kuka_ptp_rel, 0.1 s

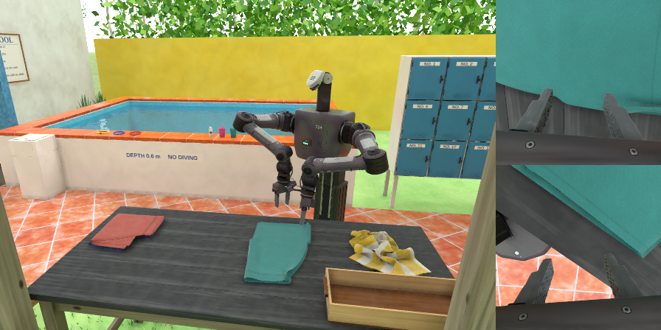R joints 99 17 -121 123 -62 -10 114, 320 -54 102, 5 0 -100, 98 -21 5, 60. L joints 82 42 -104 120 -72 -27 105, 400 131 101, 22 -2 -98, -85 -50 -18, 60. Torso joints 785. Base. Camera 1621 918 898, -69 -65 -34, -68 73 -1

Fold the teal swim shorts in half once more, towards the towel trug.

R: PTP_REL {A1 0.11, A2 0.71, A3 -0.49, A4 0.26, A5 0.44, A6 -0.28, A7 -1.88}
L: PTP_REL {A1 -0.15, A2 -0.41, A3 -0.32, A4 0.94, A5 -0.04, A6 -0.05, A7 -1.88}
